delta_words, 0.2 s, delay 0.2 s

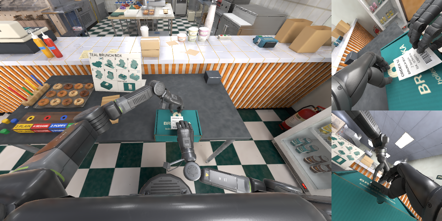R 69 527 307, -10 52 85, -4 -86 52, 21, tips 15 27 124, 21 63 125, 4 63 126, -12 64 121, -27 66 110. L 64 551 432, 3 100 1, -99 3 -12, 22, tips 13 -27 125, 21 -65 125, 4 -64 125, -12 -65 122, -27 -67 109. Base. Head -1 51. Camera 657, 0 78 62, 100 0 0

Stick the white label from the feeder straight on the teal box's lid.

R right 1 down 1 away 1 close 1t499501500i500500500m500500500r500500500l500500500 L right 8 up 13 near 30 tipaway 0 close 2t502498500i500501500m500500501l500500500 B500500500 E501500
